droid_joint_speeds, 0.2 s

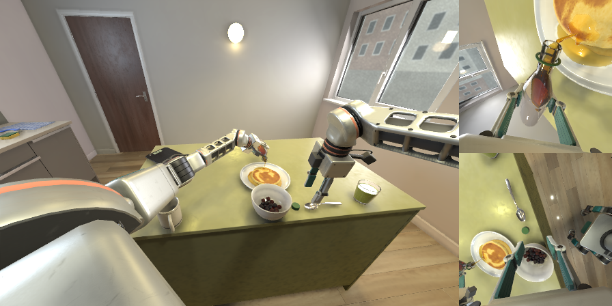R joints 107 0 -102 69 -103 92 -86, 600 63 171, 14 9 -99, -80 -58 -17, 56. L joints 63 31 -46 51 -134 46 -139, 898 392 93, 82 -17 -55, -36 60 -71, 51. Torso joints 332. Camera 113 55 545, 69 52 -50, 60 -80 0

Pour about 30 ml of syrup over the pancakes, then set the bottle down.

[0.00, 0.00, 0.00, 0.00, 0.00, 0.00, 0.00, 0.61, 0.00, 0.00, 0.00, 0.00, 0.00, 0.00, 0.00, 0.71, 0.000]
